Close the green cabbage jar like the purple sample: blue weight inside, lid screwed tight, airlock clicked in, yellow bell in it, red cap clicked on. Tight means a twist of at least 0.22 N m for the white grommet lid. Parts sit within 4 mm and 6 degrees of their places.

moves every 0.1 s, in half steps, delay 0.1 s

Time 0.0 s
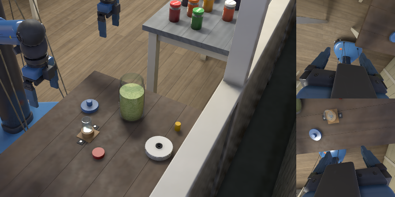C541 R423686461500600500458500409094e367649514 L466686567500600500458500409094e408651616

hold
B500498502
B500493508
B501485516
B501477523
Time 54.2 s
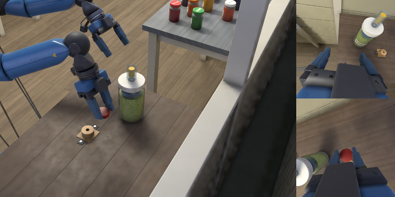C541 R474687446533591476442500419041e377652452 L478684529558571459442500419094e365653556

R528444553500462500500
R531446557500462500500
R534450563500462500500
R536456568502462500500
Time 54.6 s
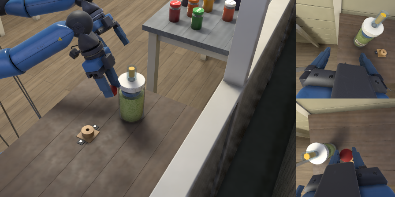C541 R480674458539591486468499405041e386653452 L478684529558571459442500419094e365653556

R537460572502464500500
R540468580500464500500
R542480586500464500500
R537502572500470500500
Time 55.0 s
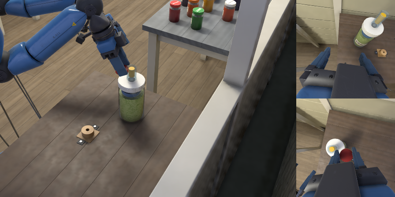C541 R488665475541591498496500400041e399652456 L478684529558571459442500419094e365653556

R526520549500478500500
R511518525502488500500
hold
R498500498
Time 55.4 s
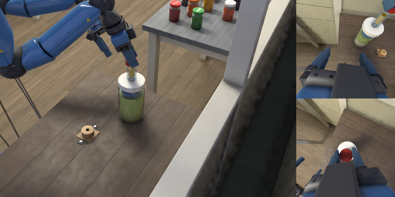C541 R494667487540591505513500401041e405651459 L478684529557571459442500419094e365653556

R500500498500500500500
hold
R500508500
R500516498
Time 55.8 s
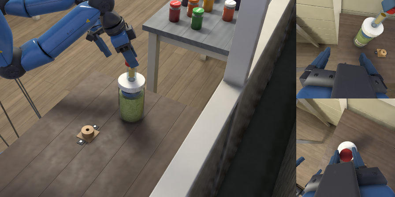C541 R494668487540591506514500401041e404652459 L478684529558571459442500419094e365653556

R500518498
R498514498
R498510500
R500508500
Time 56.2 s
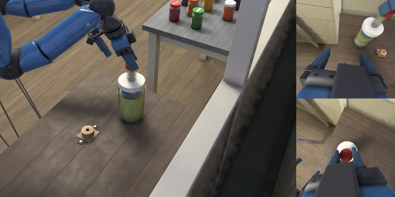C541 R494671486540591505513500401041e403652458 L478684529558571459442500419094e365653556

hold
hold
hold
hold
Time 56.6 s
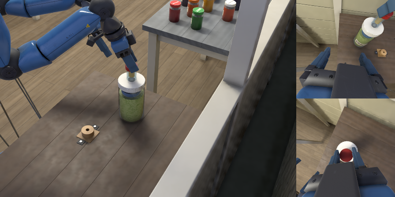C541 R494672486540591505513500401041e403652458 L478684529557571459442500419094e365653556

R498502500
R498508500
R498516500
R498522500
R498528498
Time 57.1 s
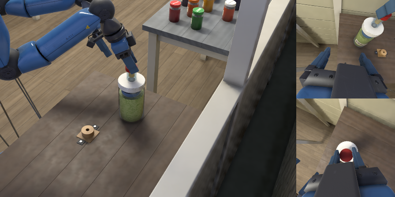C541 R494673486541591506513500401041e402652458 L478684529558571459442500419094e365653556

R498534498
hold
R498534498
hold
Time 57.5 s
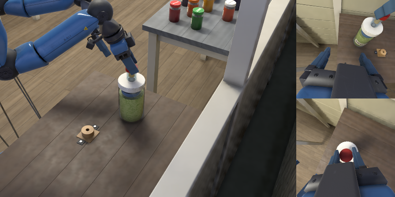C541 R494674486543590506513500401041e401652457 L478684529558570459442500419094e365653556

hold
R498510498
R498498498
R498494500
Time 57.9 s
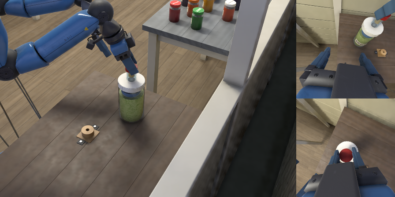C541 R494675486542591506513500401041e401652457 L478684529558571459442500419094e365653556

hold
hold
hold
hold
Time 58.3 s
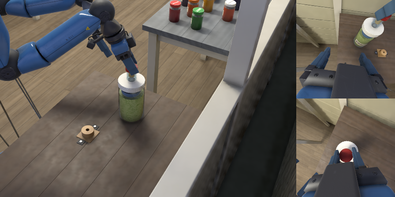C541 R494675486540591505513500401041e401652458 L478684529557571459442500419094e365653556

hold
R498494500500500500512
hold
hold
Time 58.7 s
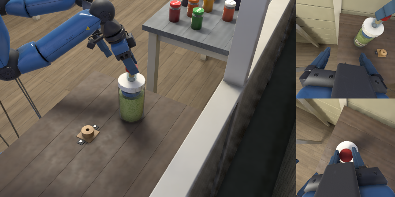C541 R494675486540591505513500401041e401652458 L479684529557571459442500419094e365653556

hold
hold
hold
R500498498
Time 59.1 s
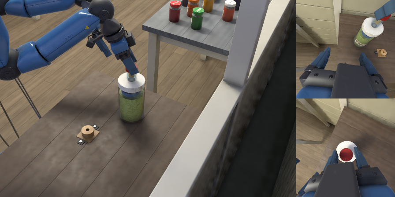C541 R494674486541591506513500401053e402652458 L478684529558571459442500419094e365653556

R496478496
R485458496
R452462485
R418478473
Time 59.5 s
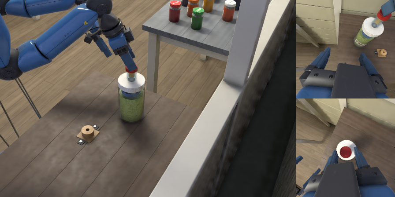C541 R489667485541591506514500401053e400652457 L479684529557571459442500419094e365653556

R402494467
R404504469
R423514475
R446520482
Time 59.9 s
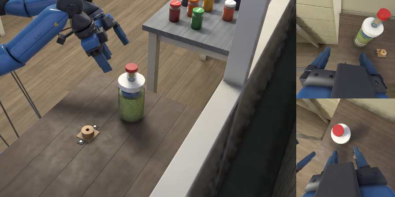C541 R469667478541591506513500401053e380652449 L478684529558571459442500419094e365653556

R473514491
R492506497
hold
hold
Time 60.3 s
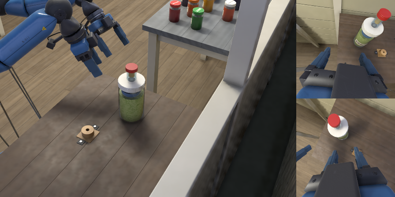C541 R466669477541591506513500401053e375652447 L478684529558571459442500419094e365653556

hold
hold
hold
hold
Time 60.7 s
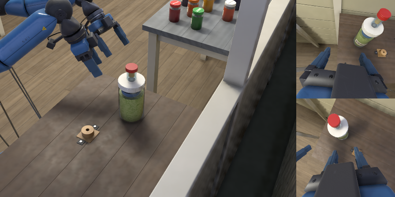C541 R465669477541591506513500401053e375652447 L478684529558571459442500419094e365653556

hold
hold
hold
hold
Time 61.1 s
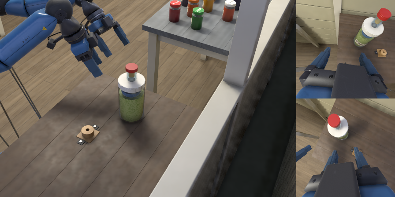C541 R466669477540591505513500401053e375652447 L478684529558571459442500419094e365653556

hold
hold
hold
hold
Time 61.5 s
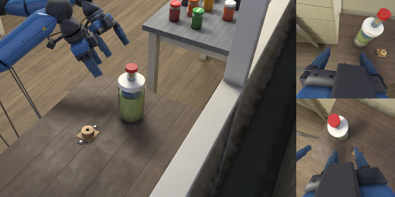C541 R466669477541591505513500401053e375652447 L478684529558571459442500419094e365653556

done
